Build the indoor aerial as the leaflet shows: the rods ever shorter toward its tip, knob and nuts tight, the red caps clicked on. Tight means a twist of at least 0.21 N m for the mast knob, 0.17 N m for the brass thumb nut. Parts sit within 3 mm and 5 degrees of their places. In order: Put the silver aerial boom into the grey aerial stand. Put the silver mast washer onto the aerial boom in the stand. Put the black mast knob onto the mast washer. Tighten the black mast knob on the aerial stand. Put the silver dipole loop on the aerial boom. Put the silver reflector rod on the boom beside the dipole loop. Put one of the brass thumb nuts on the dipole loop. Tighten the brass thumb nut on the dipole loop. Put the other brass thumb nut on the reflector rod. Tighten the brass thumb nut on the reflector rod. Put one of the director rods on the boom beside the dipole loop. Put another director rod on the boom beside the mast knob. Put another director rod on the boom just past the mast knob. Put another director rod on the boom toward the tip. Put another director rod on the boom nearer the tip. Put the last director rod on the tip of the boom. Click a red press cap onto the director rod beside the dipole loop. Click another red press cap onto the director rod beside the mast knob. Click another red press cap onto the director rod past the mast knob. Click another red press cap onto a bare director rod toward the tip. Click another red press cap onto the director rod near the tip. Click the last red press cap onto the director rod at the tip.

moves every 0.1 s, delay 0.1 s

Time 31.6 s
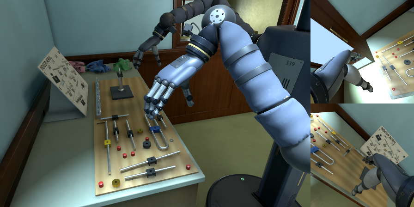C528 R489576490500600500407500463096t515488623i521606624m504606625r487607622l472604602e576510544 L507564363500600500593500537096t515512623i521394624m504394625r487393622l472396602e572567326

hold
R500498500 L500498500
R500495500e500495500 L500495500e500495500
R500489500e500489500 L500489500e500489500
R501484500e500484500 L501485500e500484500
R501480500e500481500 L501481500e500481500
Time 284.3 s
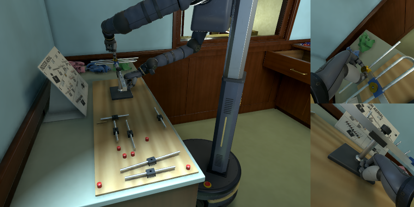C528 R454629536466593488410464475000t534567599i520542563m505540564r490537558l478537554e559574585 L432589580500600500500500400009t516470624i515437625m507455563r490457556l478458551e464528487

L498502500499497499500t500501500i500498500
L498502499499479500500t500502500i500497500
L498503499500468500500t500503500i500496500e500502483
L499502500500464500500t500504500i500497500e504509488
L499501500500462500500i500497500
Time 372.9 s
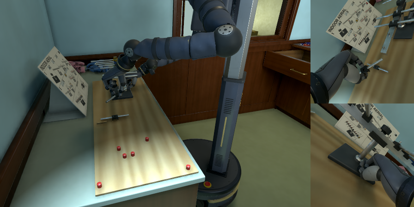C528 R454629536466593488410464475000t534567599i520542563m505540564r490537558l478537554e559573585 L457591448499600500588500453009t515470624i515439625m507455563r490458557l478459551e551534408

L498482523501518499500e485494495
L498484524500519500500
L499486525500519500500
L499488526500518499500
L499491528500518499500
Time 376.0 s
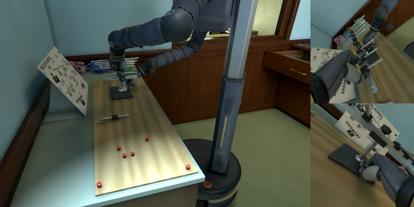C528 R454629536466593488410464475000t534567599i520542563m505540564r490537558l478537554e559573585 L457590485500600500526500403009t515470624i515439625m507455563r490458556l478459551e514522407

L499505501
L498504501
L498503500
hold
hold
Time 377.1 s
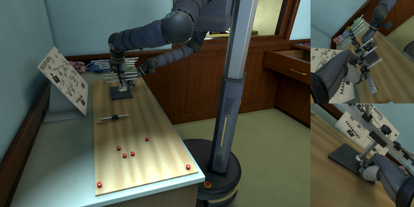C528 R454629536466593488410464475000t534568599i520542563m505540564r490537558l478537554e559573585 L457591485500600500525500403012t515473624i515436625m507455563r490458556l478459551e514523407

Lt500504500i500494500m500501505r500500503l500500503
Rt499490508 Lm500500506r500501504l500501503
L498499500i500496500m500500506r500501507l501502506
L498491497m499500506
L497485491m499501505r500500504l500500503
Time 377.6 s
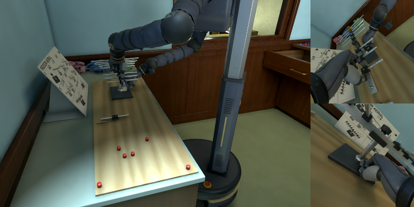C528 R454629536466593488410464475000t534568599i520542563m505540564r490537558l478537554e559573585 L457590485500600500525500403019t515477624i515429625m507456569r490459562l479460556e514521406

L494490476500499499500m500500502r500500502l500500502
L490500462m500500502r500500502
L490516458500499499500
Rt498490508 L491529462l500500501
L492538468500499500500
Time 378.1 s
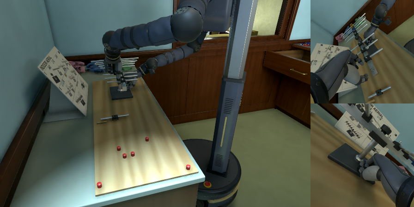C528 R454629536466593489410464475000t534568599i520542563m505540564r490537558l478537554e559573585 L454591468500600501526500404019t515477624i515428625m506457574r490459566l478461559e522523405

L492542473500498500500
L493543477
L494541480499499500500l501500500
L496533486
L497523492
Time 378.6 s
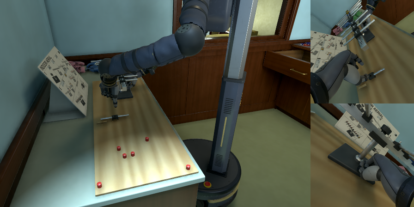C528 R454629536466593489410464475000t534568599i520542563m505540564r490537558l478537554e559573585 L451614454501600501529500404019t515477624i515428625m506457574r490459566l479461559e523535410

L498512497
hold
L499501500
L499501500
L499502500
L498509500
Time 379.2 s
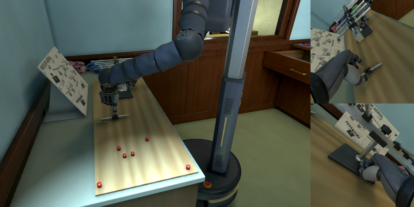C528 R454629536466593488410464475000t534568599i520542563m505540564r490537558l478537554e559573585 L451617453500600500528500404019t515477624i515428625m506457574r490459566l479461559e523537411

L498517499500501500500
L498518499
L499515500t500497500i500504500
L499509501i500505500
Lt500497501
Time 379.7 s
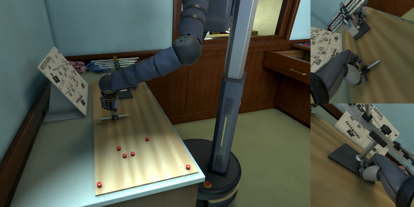C528 R454629536466593488410464475000t534568599i520542563m505540564r490537558l478537554e559573585 L451625453500600500528500404017t515476624i516430625m506457574r490459566l479461559e523542415

L498501500t500497501i500505500
Lt500496500i500505500
Lt500495500i500505500
Lt500495500i500505500
Rt498489508 Lt500498499i500503499
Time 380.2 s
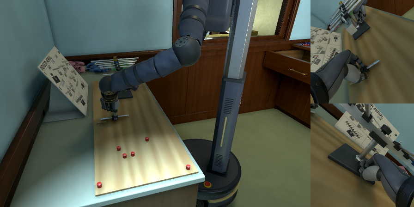C528 R454629536466593488410464475000t534568599i520542563m505540564r490537558l478537554e559573585 L451625453500600500528500404009t515471625i515437626m506457574r490459566l479461559e522542415

Lt500493498i501508498m500500499r500500499l500500499
L499499500t501488496i502513496m500500497r500500497l500500497
L499489501t501485495i502514495e500490493
L499477502t501484495i502514495m500500497r500500497l501500497e501481487
L501464505t501485496m500500497r500500497l501499498
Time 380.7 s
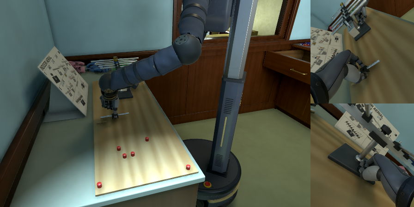C528 R454629536466593488410464475000t534567598i520542563m505540564r490537558l478537554e559573585 L451619453500600500528500404008t515470624i516438625m506456571r490460563l479461556e523538412

Rt499490509 L504456509m500500497l501499498
L505451512m500500497r500500497l500500498
L506450513
L506451515500501499500m500500497r500499497l500500498
L508454518
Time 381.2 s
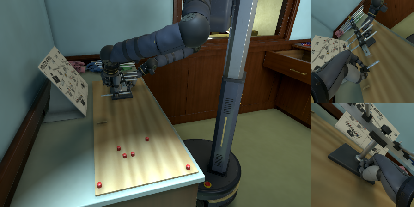C528 R454629536466593488410464475000t534567599i520542563m505540564r490537558l478537554e559574585 L455590461500600500527500404008t515470624i516438625m506456566r490459558l479460553e526523404

L511465524m500500497r500499498l500499498
L514479528e501493498
L511497523m500499498r500499499l500499499e497495499
L505511513e496498500
L501511505
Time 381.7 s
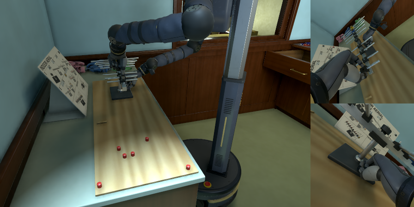C528 R454629536466593489410464475000t534567599i520542563m505540564r490537558l478537554e559574585 L461584471500600500527500404008t515470624i516438625m506455563r490458557l478459551e527520402

Rt498490508 L499505501t502485496m500500499r499499499
hold
hold
L498501501500501500500
L498502501
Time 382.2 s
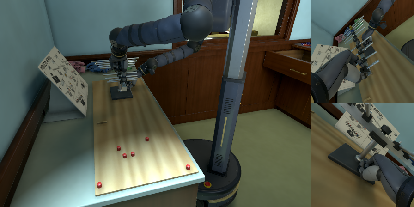C528 R454629536466593488410464475000t534567599i520542563m505540564r490537558l478537554e559573585 L461585471500600500526500403008t515470624i516438625m506455563r490457556l478459551e526520403

L498504501501501499500
L498504501
L498503501
L499503500
L499504500
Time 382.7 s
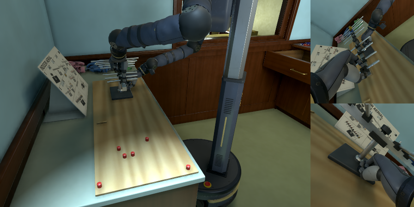C528 R454629536466593488410464475000t534567599i520542563m505540564r490537558l478537554e559573585 L461587472501600501525501403008t515470624i516438625m506455563r490457556l478459551e526520403

L498504500
L498504500
L498505500
L498505500
L498506501
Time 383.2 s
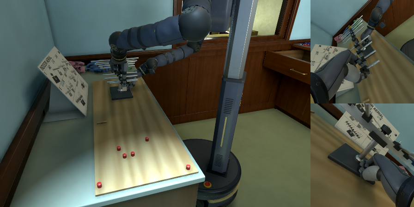C528 R454629536466593488410464475000t534567599i520542563m505540564r490537558l478537554e559573585 L461589472501600501526501403008t515470624i516438625m506455563r490457556l478459551e525520403

L498506501
L498506500
L499506500
L499505500
L498504500
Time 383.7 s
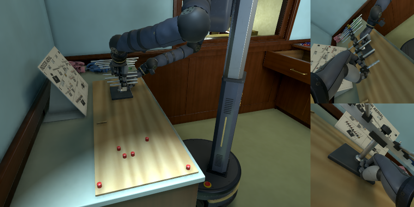C528 R454629536466593488410464475000t534567599i520542563m505540564r490537558l478537554e559573585 L461591472501600501525501403008t515470624i516438625m506455563r490457556l478459551e525521403

hold
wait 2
Lt501492498i501507498
L498500501500501500500t500501500i500501500
Lt500502500i500499500
Lt500503500i500498500
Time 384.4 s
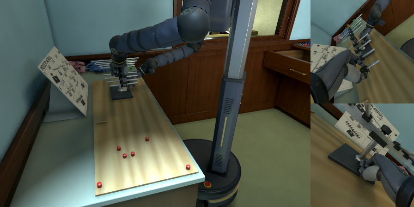C528 R454629536466593488410464475000t534567599i520542563m505540564r490537558l478537554e559573585 L461591472500600501525501403011t515472625i515437626m506455563r490457556l478459551e525521403

L499501500t500503500i500496500
Lt500505500i500494500m500500502r500501502l500501502
Lt500504500m500503504r501503503l500501504
Lt500502500m500501509r500502506l500501503
L498500500t500498500i500501500m500501507r500501504l501501505
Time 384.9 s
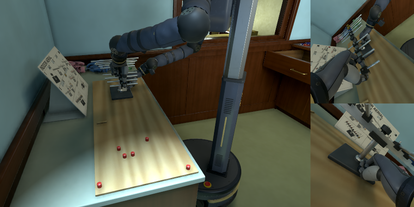C528 R454629536466593488410464475000t534567599i520542563m505540564r490537558l478537554e559573585 L461591472500600501525501403018t515477625i515431626m506457569r490460561l478460555e525521403

L499491498m500499506r500500503l501501504
L501481494m500500502r500500502l501501504
Rt499490508 L508485480t500499500m500500502r500500502l500500502
L515495466m500500502r500500502e543524505
L519508458499499499500r500500502e548531510
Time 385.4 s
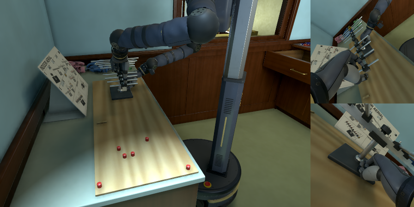C528 R454629536466593488410464475000t534567599i520542563m505540564r490537558l478537554e559573585 L465585463500600501525501403015t515474625i516432626m506457573r490460564l478461559e537525404

L519519456m500499501r500500502e542527513
L519525457e536522514
L519527458
L519528458
L518528458499499500500e520513512
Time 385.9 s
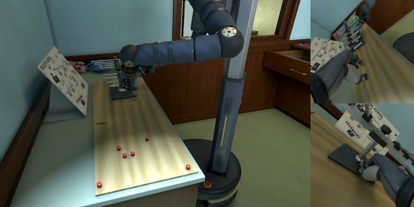C528 R454629536466593488410464475000t534567599i520542563m505540564r490537558l478537554e559573585 L478599437501600500526500403015t515474625i516432626m507456574r490460566l478461559e555535410

L518528459e516516513
L518528460
L517528460
L516527463500499499500
L512524473
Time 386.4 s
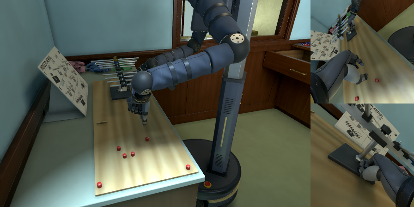C528 R454629536466593489410464475000t534567599i520542563m505540564r490537558l478537554e559574585 L488614415501600501528501404015t515474625i516432626m507456574r490460566l478461559e560540414

Rt498490508 L506520484499500500500
L502511493
L500504498
hold
hold
L497509501
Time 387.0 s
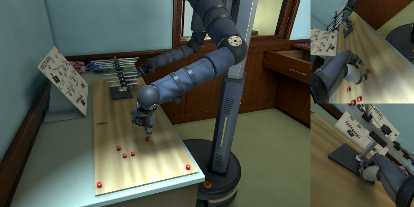C528 R454629536466593489410464475000t534567599i520542563m505540564r490537558l478537554e559574585 L490618412500600500527500404015t515474625i516432626m507456574r490460566l478461559e559542415

L497517501
Rt498489508 L498518501
L499515501t500495500i500504500
L499509501t500494500i500505500
Li500505500
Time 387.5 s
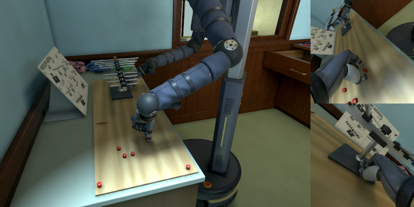C528 R454629536466593489410464475000t534567598i520542563m505540564r490537558l478537554e559574585 L490625413500600500527500404012t515472625i516434626m507456574r490460566l478461559e557545416

L498501500t500495500i500505500
Lt500495500i500506500
Lt499495500i500506500
Lt499499500i500503500
Rt499490509 Lt500495498i501505498m500500499
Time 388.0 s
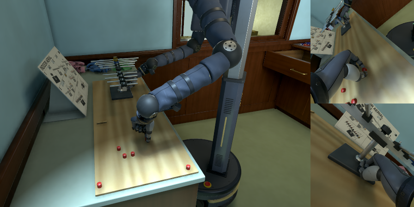C528 R454629536466593489410464475000t534567598i520542563m505540564r490537558l478537554e559574585 L489626413500600500527500404003t515466625i515440626m507456574r490460566l478461559e556545417

Lt501490496i501509496m500500497r500500497l501500498
L499499501t502487496i502511496
L498489503m500500497r500500497l501500497
L496479507m500500497r500500497
L492473520t501489497m500500497r500500497l501500498
